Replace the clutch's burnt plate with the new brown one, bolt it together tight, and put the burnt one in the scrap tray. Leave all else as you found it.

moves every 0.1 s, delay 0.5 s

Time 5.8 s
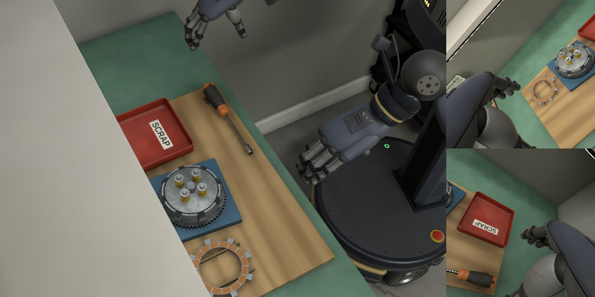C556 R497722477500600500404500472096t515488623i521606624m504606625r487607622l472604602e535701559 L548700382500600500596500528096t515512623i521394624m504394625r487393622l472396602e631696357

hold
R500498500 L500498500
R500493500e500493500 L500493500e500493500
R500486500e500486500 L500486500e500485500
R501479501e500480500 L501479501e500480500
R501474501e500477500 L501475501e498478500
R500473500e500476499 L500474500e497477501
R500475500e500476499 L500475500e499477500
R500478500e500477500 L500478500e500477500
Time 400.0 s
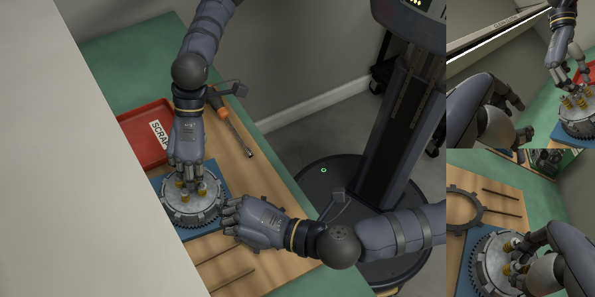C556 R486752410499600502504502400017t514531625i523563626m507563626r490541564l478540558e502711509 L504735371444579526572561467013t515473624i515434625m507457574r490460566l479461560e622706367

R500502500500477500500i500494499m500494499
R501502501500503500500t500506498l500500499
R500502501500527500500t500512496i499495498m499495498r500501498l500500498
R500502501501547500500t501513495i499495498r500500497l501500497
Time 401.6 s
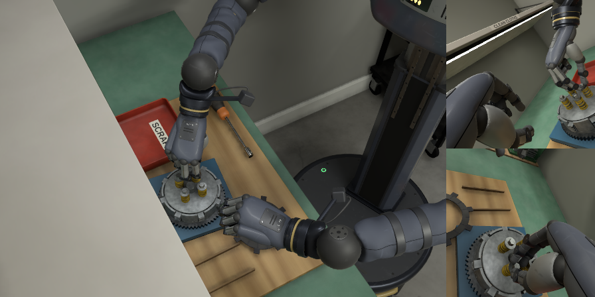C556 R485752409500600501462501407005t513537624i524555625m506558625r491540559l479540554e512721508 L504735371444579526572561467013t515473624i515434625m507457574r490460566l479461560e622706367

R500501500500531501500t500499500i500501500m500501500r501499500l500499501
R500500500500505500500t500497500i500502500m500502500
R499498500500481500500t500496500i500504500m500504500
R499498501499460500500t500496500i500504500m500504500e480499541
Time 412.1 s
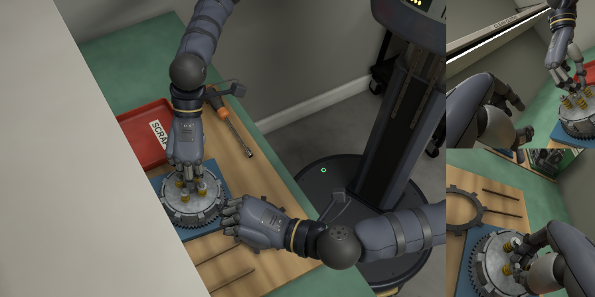C556 R485753410501600501485501401004t509538623i524555624m506559625r491540560l479539555e504713510 L504735371444579526572561467013t515473624i515434625m507457574r490460566l479461560e622706367

R501501500501552501500t508509498i499496499r499502499l500501499
R501501500501539501500
R501501500501523500500
hold
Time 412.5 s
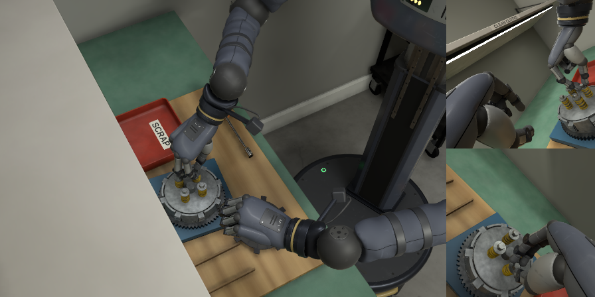C556 R485753409501600500417501445003t509540623i524555624m506559625r490540558l479540552e518725501 L504735371444579526572561467013t515473624i515434625m507457574r490460566l479461560e622706367

hold
R500500500500500500500
hold
hold
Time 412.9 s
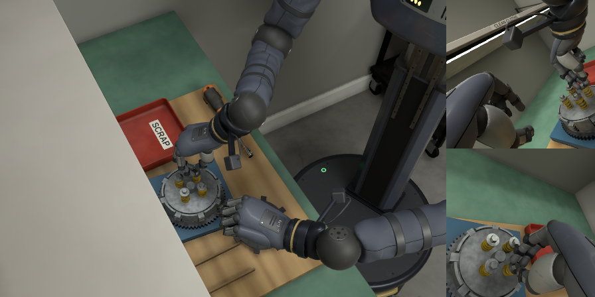C556 R485753409500600500401500515000t505543621i524555624m506559625r490542556l478541551e529730481 L504735371444579526572561467013t515473624i515434625m507457574r490460566l479461560e622706367

hold
Rr500501500l500501500
Rt510504499i499498499m500495498r500501501l500500501
R500501500500501500500t510497501i500503500m500499499r500499502l501499503
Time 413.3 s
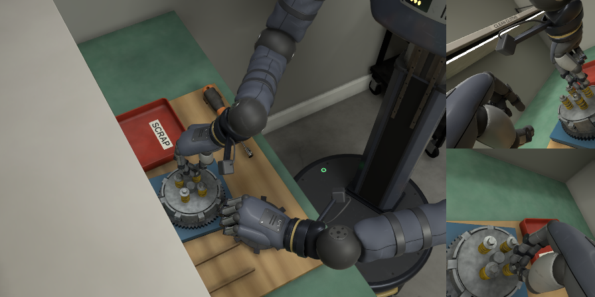C556 R485753409500600500402500522000t505543621i524555624m506559625r490542556l478541551e530729478 L504735371444579526572561467013t515473624i515434625m507457574r490460566l479461560e622706367

Rt509489503i500507501m500504500r500498505l501498507
Rt509487503i501509501m500505500r500498508l500498505
Rt509487503i500508501
Rt504494501r500500504l500500502
Rt501499500i499501500r500500502
R500499501t499501500l501500502
R500498501
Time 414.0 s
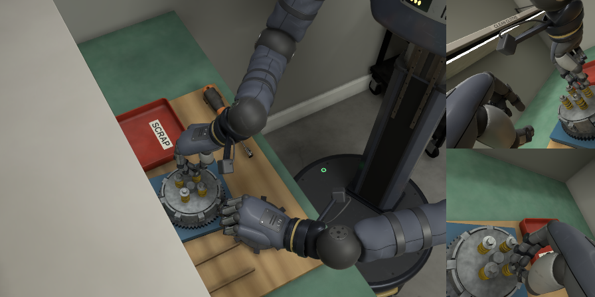C556 R485753410500600500403500523003t508540622i524557624m506559624r490541559l479540554e530730478 L504735371444579526572561467013t515473624i515434625m507457574r490460566l479461560e622706367

R500496501
R500493500500497500500
R499490499500491500500
R497491499500477500500
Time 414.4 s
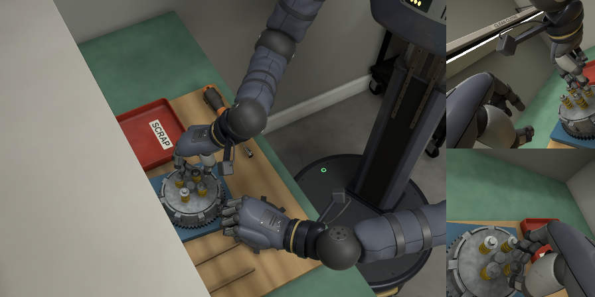C556 R485753409500600500403500523020t516529625i524565625m506564625r490540565l478539558e530730478 L504735371444579526572561467013t515473624i515434625m507457574r490460566l479461560e622706367

R495496499500461500500
R495499499500451500500e474493546
R494500499500447500500
R494500499499446500500
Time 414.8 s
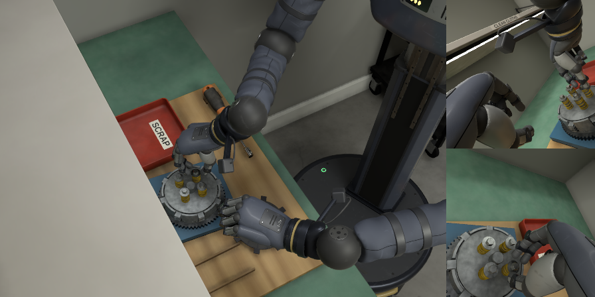C556 R485751409500600500402500521019t515530625i524564625m506564625r490540566l479539559e530729478 L504735371444579526572561467013t515473624i515434625m507457574r490460566l479461560e622706367

R494500498499447500500
R495500497499447500500
R495500497499447499500
R493499498499447499500
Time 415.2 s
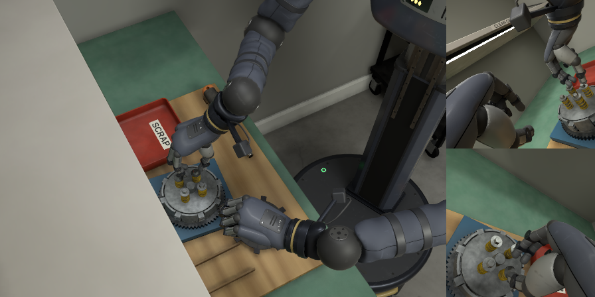C556 R484749409500600501404500472019t515530625i524564625m506564625r490540566l479539559e522728490 L504735371444579526571562467013t515473624i515434625m507457574r490460566l479461560e622706367

R493499498499448499500
R493499498499449499500e483483476
R494500497500448499500e488487464
R495500497500447500500
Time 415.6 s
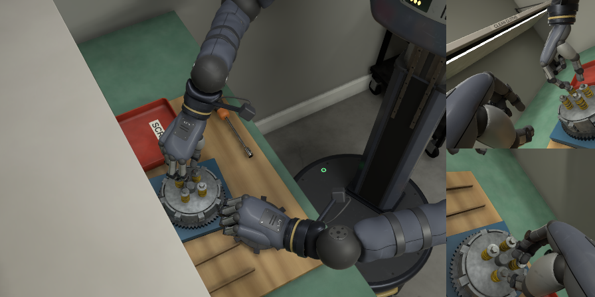C556 R481749408499600501452501412019t515530625i524564625m506563625r490540566l479539559e509719505 L504735371444579526572561467013t515473624i515434625m507457574r490460566l479461560e622706367

R494499497499448500500
R495502498499458500500
R498507499500474500500
R499509500500488500500t500506499i500496500m500496500
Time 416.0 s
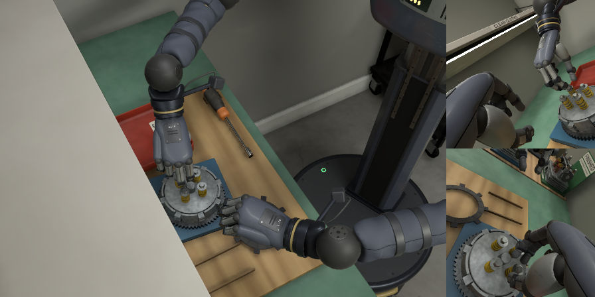C556 R479749407500600501525501403019t515530625i524564625m506564625r490540566l479539559e499708502 L504735371444579526572561467013t515473624i515434625m507457574r490460566l479461560e622706367

Rt500506499
Rt500505500i500496500m500496500
Rt500499500i500495500m500496500
R501501500m500496500
